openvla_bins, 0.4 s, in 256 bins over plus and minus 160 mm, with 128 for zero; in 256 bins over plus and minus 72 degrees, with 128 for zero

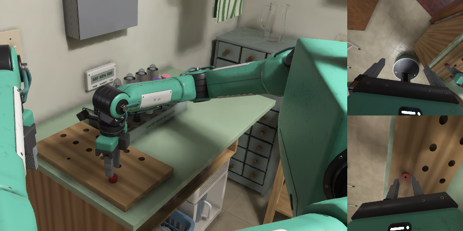R -170 146 958, -7 87 49, 23 -46 86, 35. L -275 118 592, -6 87 48, 14 -47 87, 110. Base. Camera 1572, 6 -87 -49

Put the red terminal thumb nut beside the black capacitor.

128 131 130 128 128 128 80 128 128 128 128 128 128 255 128 128 128
